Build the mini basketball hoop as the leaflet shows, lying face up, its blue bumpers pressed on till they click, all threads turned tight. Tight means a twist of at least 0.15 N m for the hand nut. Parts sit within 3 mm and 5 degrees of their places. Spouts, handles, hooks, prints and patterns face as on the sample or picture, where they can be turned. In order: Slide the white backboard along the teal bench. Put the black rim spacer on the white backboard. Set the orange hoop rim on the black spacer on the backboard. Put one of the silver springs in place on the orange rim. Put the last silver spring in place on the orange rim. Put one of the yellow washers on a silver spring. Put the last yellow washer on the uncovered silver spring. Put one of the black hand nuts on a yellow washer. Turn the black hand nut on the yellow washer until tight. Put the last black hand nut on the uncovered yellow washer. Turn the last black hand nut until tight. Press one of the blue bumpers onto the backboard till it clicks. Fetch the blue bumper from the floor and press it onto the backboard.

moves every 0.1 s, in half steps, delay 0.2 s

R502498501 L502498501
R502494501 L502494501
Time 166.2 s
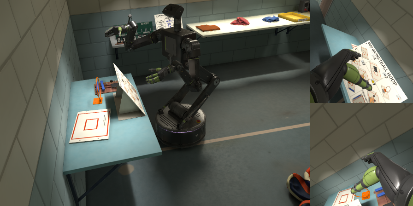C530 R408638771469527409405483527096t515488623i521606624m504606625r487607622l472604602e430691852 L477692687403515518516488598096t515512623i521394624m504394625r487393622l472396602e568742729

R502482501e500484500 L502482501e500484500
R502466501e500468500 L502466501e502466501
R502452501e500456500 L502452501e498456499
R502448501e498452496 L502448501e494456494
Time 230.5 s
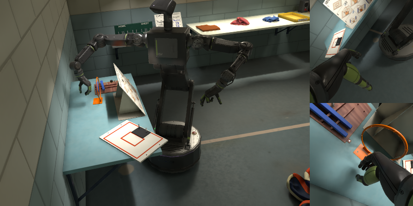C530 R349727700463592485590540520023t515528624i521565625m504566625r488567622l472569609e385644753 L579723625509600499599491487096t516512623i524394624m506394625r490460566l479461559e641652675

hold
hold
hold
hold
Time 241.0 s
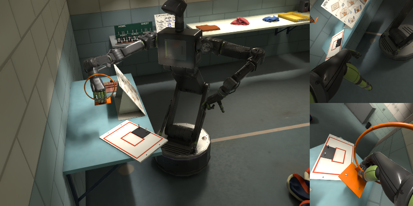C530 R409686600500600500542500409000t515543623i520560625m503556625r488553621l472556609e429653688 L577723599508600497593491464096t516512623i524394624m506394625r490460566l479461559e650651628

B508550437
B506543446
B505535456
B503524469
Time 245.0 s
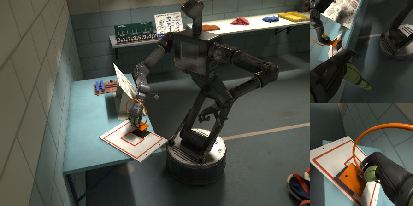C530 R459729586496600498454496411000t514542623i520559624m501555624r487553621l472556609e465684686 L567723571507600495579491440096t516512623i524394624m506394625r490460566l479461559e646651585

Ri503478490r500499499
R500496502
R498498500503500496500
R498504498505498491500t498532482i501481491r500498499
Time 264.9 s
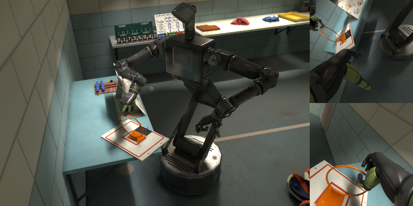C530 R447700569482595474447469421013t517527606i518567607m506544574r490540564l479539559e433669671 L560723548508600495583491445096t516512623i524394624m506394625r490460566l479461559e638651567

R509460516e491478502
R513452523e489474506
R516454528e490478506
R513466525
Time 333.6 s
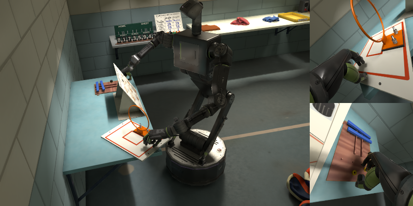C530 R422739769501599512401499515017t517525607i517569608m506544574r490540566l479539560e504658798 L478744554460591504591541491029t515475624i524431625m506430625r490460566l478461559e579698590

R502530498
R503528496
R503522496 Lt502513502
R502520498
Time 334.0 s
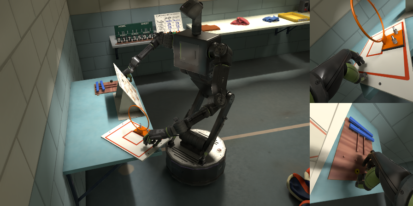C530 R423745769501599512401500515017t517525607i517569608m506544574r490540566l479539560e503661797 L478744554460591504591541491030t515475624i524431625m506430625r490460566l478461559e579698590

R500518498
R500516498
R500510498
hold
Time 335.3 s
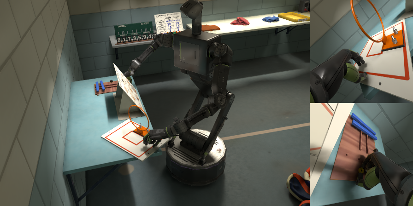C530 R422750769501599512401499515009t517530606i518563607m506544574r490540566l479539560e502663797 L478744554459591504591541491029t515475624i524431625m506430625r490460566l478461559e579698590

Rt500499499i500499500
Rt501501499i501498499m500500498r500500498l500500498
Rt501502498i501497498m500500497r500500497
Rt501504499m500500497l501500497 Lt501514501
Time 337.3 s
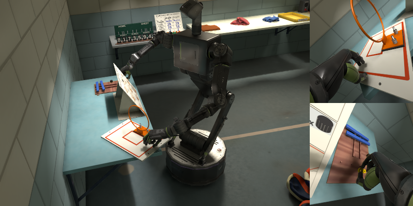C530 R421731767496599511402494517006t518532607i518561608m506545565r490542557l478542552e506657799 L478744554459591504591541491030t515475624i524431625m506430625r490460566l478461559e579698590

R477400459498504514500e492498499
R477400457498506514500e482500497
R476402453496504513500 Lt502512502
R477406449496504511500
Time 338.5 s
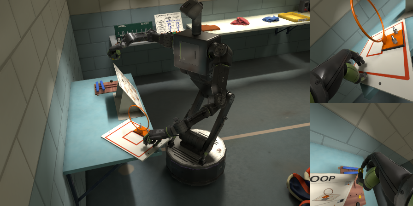C530 R408673731474597501406475524006t518532607i518561608m506545565r490542557l478542552e480651790 L478744554460591504591541491029t515475624i524431625m506430625r490460566l478461559e578697590

R506476452496496499500
R507478448496496499500 Lt501512502
R512478431494494499500
R518478412492492499500
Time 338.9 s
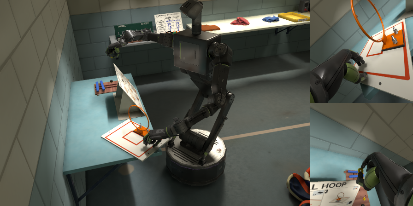C530 R409668722474596498406475522006t518532607i518561608m506545565r490542557l478542552e473649786 L478744554460591504591541491029t515475624i524431625m506430625r490460566l478461559e578697590

R526484399492490497500
R533492396495490495500
R537502397495488495500
R541510398495488495500
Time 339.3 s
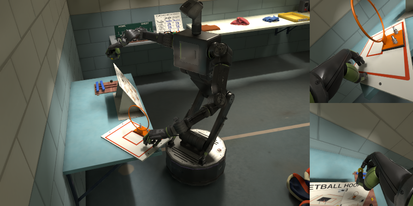C530 R413664702476597491404478518006t518532607i518561608m506545565r490542557l478542552e462642777 L478744554460591504591541491029t515475624i524431625m506430625r490460566l478461559e578697590

R542518402495488493500
R545524404497490493500
R547528407499490496500e461474420 Lt500512501
R551532409499490496500
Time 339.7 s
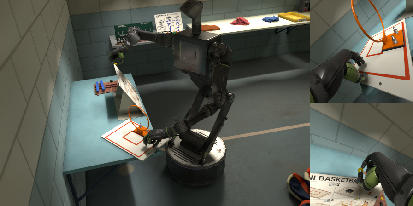C530 R423668678481597486402482510006t518532607i518561608m506545565r490542557l478542552e448635758 L478744554460591504591540491029t515475624i524431625m506430625r490460566l478461559e578697590

R552536412499490494500
R554542414501490494500
R555546416503490496500
R557550421505492497500e486504396
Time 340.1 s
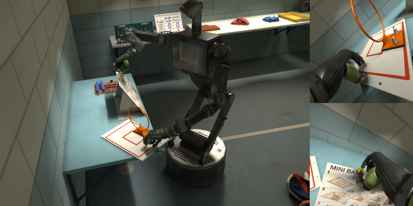C530 R432675661485598485401486503006t518532607i518561608m506545565r490542557l478542552e443632744 L478744554460591504591540491029t515475624i524431625m506430625r490460566l478461559e579698590

R556552425505494495500e494508395
R556554425505494495500e500514398
R556558427507494497500
R555560431509494497500 Lt499513501
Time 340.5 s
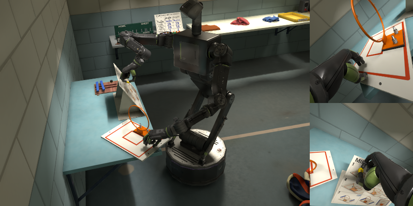C530 R444686644489599488401489497006t518532607i518561608m506545565r490542557l478542552e440633721 L478744554460591504591540491029t515475624i524431625m506430625r490460566l478461559e579698590

R553564432509494495500
R553566432509496495500e529534404
R551570432511496496500e537534405
R548570433511496496500
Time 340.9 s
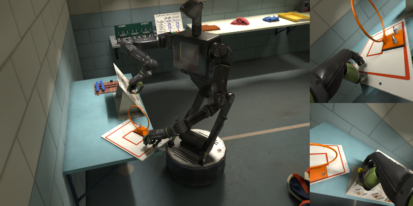C530 R457702627493600495401492492006t518532607i518561608m506545565r490542557l478542552e444641693 L478744554460591504591540491029t515475624i524431625m506430625r490460566l478461559e579698590

R544574435513498496500
R542576436513500496500
R540578436513500496500
R537574431513498496500e569542429
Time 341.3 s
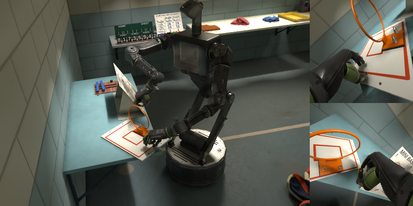C530 R467719613496600505400497491006t518532607i518561608m506545565r490542557l478542552e455651675 L478744554460591504591541491029t516475624i524431625m506430625r490460566l478461559e579698590

R523554419509498497500e575536434
R508534412504500499500e577542445
R499530437t499503499i501495498e561548466
R498534467e539542489 Lt498513502
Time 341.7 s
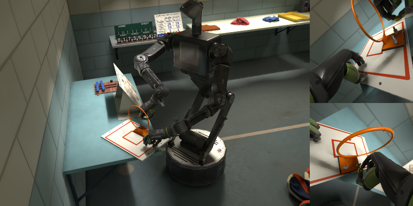C530 R473730598499599513401500490006t518532607i518561608m506545565r490542557l478542552e467658664 L478744554460591504591541491029t516475624i524431625m506430625r490460566l478461559e579698590

R495522491e516526499
R496506499
hold
hold
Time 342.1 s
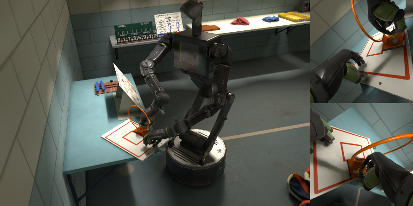C530 R473736592499599513400500490006t517531607i518560608m506545565r490542557l478542552e477667659 L478744554460591504591541491029t516475624i524431625m506430625r490460566l478461559e579698590

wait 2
R497498504
Lt498514501
R499500504
hold
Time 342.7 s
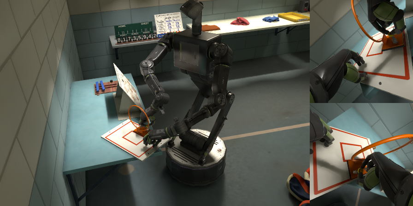C530 R472736592499599513400500490006t517531607i518560608m506545565r490542557l478542552e476667659 L478744554460591504591541491029t515474624i524431625m506430625r490460566l478461559e579698590

hold
Lt497514501
R500500500
R500502498
R500506498e508518501
R500510500 Lt498514502
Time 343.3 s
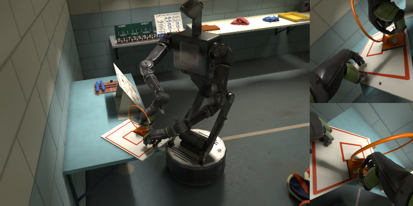C530 R472737592499599513400500490006t517531607i518560608m506545565r490542557l478542552e477667659 L478744554460591504591541491029t515475624i524431625m506430625r490460566l478461559e579698590

R500510502
hold
Rt501504498i500497499 Lt498515501
hold
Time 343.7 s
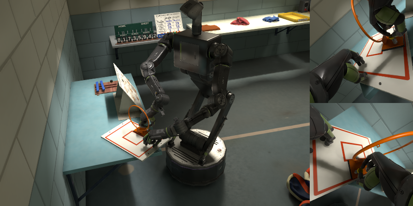C530 R472739592499599513400500490006t517531607i518560607m506545565r490542557l478542552e477670659 L478744554460591504591541491029t515475624i524431625m506430625r490460566l478461559e579698590

hold
R500502500
R502504500e506514503
hold
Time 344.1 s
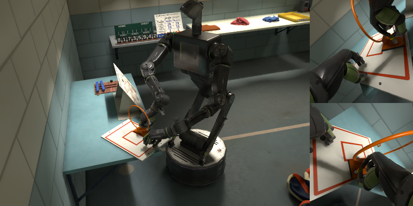C530 R472739592499599513400500490006t517531607i518560608m506545565r490542557l478542552e478670659 L478744554460591504591541491029t515475624i524431625m506430625r490460566l478461559e579698590

Ri501497498
Rt500501499i500499499
Rt500499500i500501500
Rt500496501i500503500
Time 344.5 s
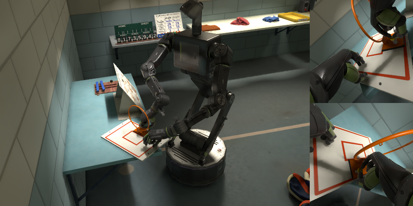C530 R473739592499599513400500490006t517532607i518560608m506545565r490542557l478542552e478671660 L478744554460591504591541491030t515475624i524431625m506430625r490460566l478461559e579698590

Rt499494501i499505500
Rt500496500i499506500m500499504r500498503l500500502
Ri499504500m500499507r501497504l501498505
R500494502m500499507r500499507l500499503
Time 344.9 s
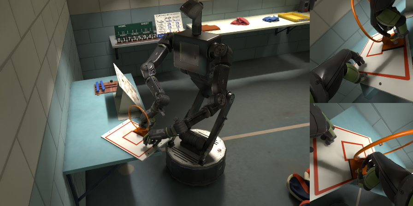C530 R473739592499599513400500490011t517528608i518563608m506545565r490542557l478542552e478671660 L478744554460591504591541491029t515475624i524431625m506430625r490460566l478461559e579698590

R500476502m500500505r500500505l501497504
R498458510t500500499m500500503l501499503
R501454541r500500502l501499503
R500458571498498500500t500498500i500502500
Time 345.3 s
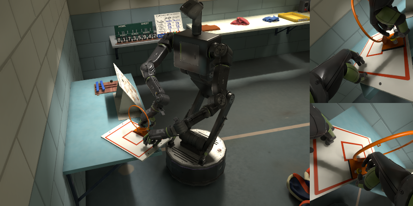C530 R473736592499599513400500490014t517527607i517567608m506543572r490540564l479539557e476670660 L478744554460591504591541491029t515475624i524431625m506430625r490460566l478461559e579698590

R486448581494492501500t500498500m500500501l500500501
R468432576490484500500l500500501e413466580
R459422568487482502500e418454583
R454418563489480502500
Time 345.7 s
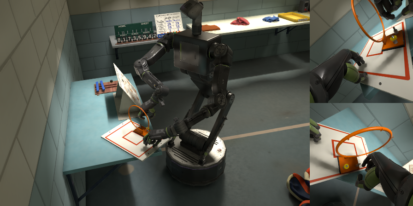C530 R472727603498599510401499488016t517525607i517569608m506543574r490540566l479539559e464668670 L478744554460591504591541491029t515475624i524431625m506430625r490460566l478461559e579698590

R453418561489482502500
R451418560491482503500
R450422562493484505500
R448424564493484505500e466452598
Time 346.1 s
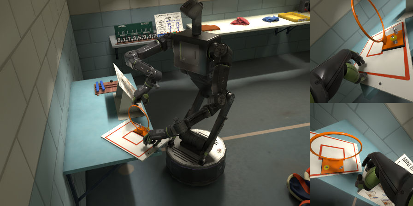C530 R461708618495600499404495472017t517525606i517569608m506543574r490540566l479539559e446656694 L478744554460591504591541491030t515475624i524431625m506430625r490460566l478461559e579698590

R448426566493486505500e473456605
R448428566495488507500e481460608
R449434570497488508500
R449436572497488506500
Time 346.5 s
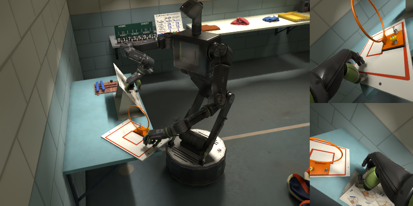C530 R449692632491599492408489462017t517525606i517569608m506543574r490540566l479539559e440647716 L478744554460591504591541491030t515476624i524431625m506430625r490460566l478461559e579698590

R448440574499490506500 Lt498513501
R449442578499492508500 Lt498513502
R451448583501494508500
R450454585501496508500 Lt499513502
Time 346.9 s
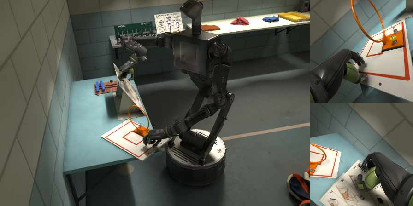C530 R437679648487599490412484455017t517525606i517569608m506543574r490540566l479539559e441642740 L478744554460591504591541491030t515476624i524431625m506430625r490460566l478461559e579698590

R452460587503496509500
R454466589503498509500 Lt499513501
R455472592503500509500
R459478596505500509500
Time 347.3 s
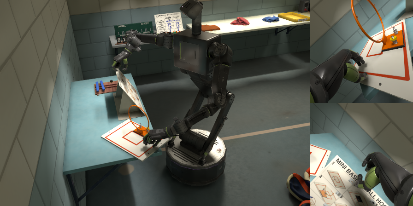C530 R426669668481598490415478452017t517525606i517569608m506543574r490540566l479539559e451641762 L478743554460591504591541491030t515475625i524431625m506430625r490460566l478461559e579698590

R460486599505500507500
R462492599505502507500
R466500600505504507500e571512568
R468506600505504505500e575516560
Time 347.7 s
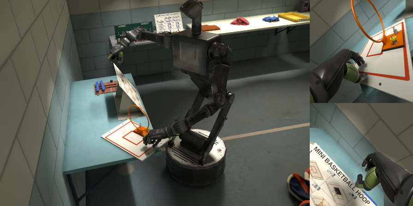C530 R417665689475597493416475451017t517525606i517569608m506543574r490540566l479539559e465641780 L478743554460591504591541491030t514475625i524431625m506430625r490460566l478461559e579698590

R474512591503502505500e570514549 Lt500513500e502506502
R480514580503502505500e564508538
R487516561504504503500
R492514545504504501500
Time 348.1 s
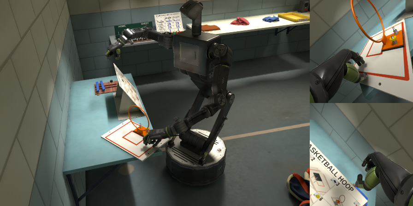C530 R410667710471596496416473452017t517525606i517569608m506543574r490540566l479539559e480644791 L478744554460591504591540491029t514475624i524431625m506430625r490460566l478461559e579698590

R491520549
R490528565504502501500 Lt501513502
R492540580504504499500e555504520
R492552588504506499500e559506521
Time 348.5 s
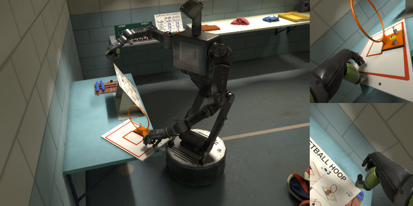C530 R408672723471596499416474453017t517525606i517569608m506543574r490540566l479539559e489644796 L478744554460591504591541491030t514476623i524431625m506430625r490460566l478461559e579698590

R495560586503506496500e558504518 Lt501513502
R501566586505504495500e549502513
R502568580505504495500e539498509
R505574576503504494500e532502506
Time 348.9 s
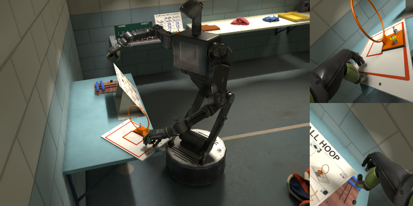C530 R406684742473596502413477456017t517525606i517569608m506543574r490540566l479539559e501645799 L478744554460591504591541491030t514475624i524431625m506430625r490460566l478461559e579698590

R507578572503506492500e524500504 Lt502512501
R510580569504506491500e516500503
R513584565504504491500e508500501
R511586561504504491500e500502500
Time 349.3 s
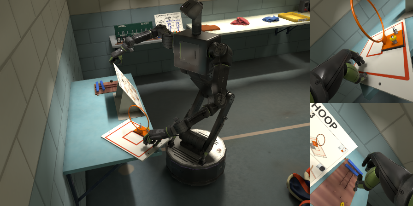C530 R408701759478597506411482458017t517525606i517569608m506543574r490540566l479539559e506645800 L478744554459591504591541491030t515475624i524431625m506430625r490460566l478461559e579698590

R512588557504504489500e490506498 Lt502512502
R513588553504504487500e482508497
R513590553504504487500e476510496
R514586549504506489500e475516493 Le499504506
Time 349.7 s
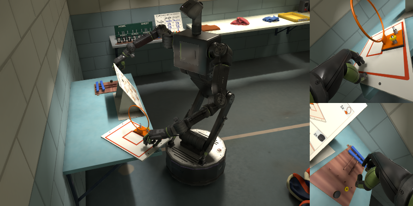C530 R411720772486599508409491460017t517525606i517569608m506543574r490540566l479539559e505646800 L478744554459591504591541491030t515475624i524431625m506430625r490460566l478461559e579698590

R511568539504504491500e477516494
R508546526503502494500e481514495
R506526513503502496500e492512497
R502504502 Lt501512501
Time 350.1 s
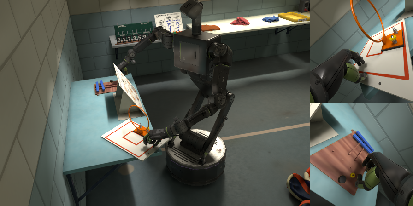C530 R413736781494599510407498462017t517525606i517569608m506543574r490540566l479539559e501649799 L478744554459591504591541491030t515475624i524431625m506430625r490460566l478461559e579698590

hold
hold
hold
hold
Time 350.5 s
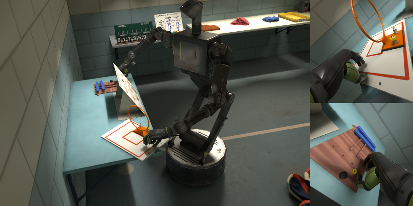C530 R414740783496599511407500463017t517525606i517569608m506543574r490540566l479539559e500650798 L478744554460591504591541491030t515475624i524431625m506430625r490460566l478461559e578698590

hold
R501496494
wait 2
R501498496
hold
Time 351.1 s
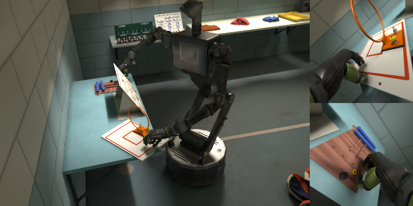C530 R414739783496599511407500463017t517525606i517569608m506543574r490540566l479539559e500650798 L478744554460591504591541491030t515475624i524431625m506430625r490460566l478461559e578698590

R500504498
R500518498
R502526498
R502528498
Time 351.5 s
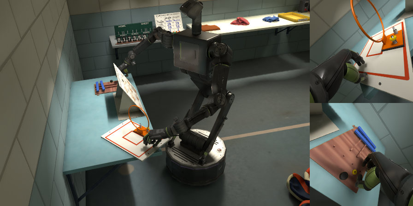C530 R414740783496599511407500463017t517525606i517569608m506543574r490540566l479539559e500650798 L478744554460591504591541491030t515475624i524431625m506430625r490460566l478461559e578698590

R502524498
R500520498
R500518498502498500500
R501518496
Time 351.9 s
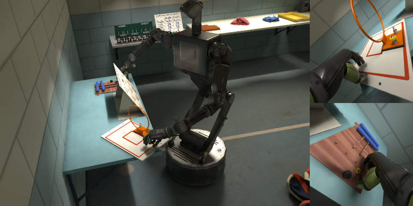C530 R414746783496599511407500463017t517525606i517569608m506543574r490540566l479539559e497652798 L478744554460591504591541491030t515475624i524431625m506430625r490460566l478461559e578698590

R501514496
R500506498
hold
hold
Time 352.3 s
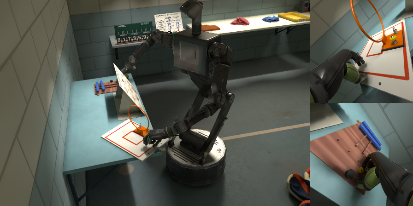C530 R414750783495599512407500463016t517525606i517568607m506543574r490540566l479539559e496654797 L478744554460591504591541491030t515475624i524431625m506430625r490460566l478461559e578698590

Ri500502501
Rt500505500i500496501 Lt501512501
hold
hold
R504504499500500498500i500496501
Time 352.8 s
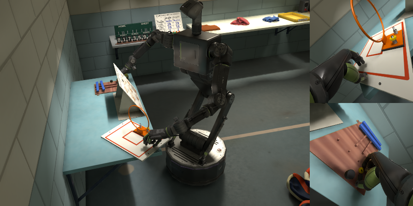C530 R413750783495599511407500463014t517527606i517567607m506543574r490540566l479539559e496655797 L478744554460591504591541491029t515475624i524431625m506430625r490460566l478461559e578698590

Rt500502500i500496501
Rt500499500i500496501
Rt500496500i500496501
Ri500496501
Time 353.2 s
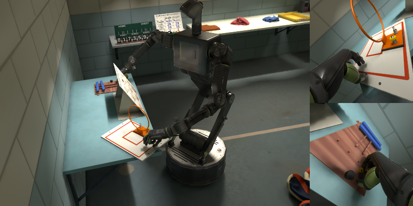C530 R413750783495599511407500462008t517530606i518562607m506543574r490540566l479539559e496655797 L478744554460591504591541491029t515475624i524431625m506430625r490460566l478461559e578698590

Ri500496501 Lt500512502
Ri500496501
R506504501i500496500
Ri500496500
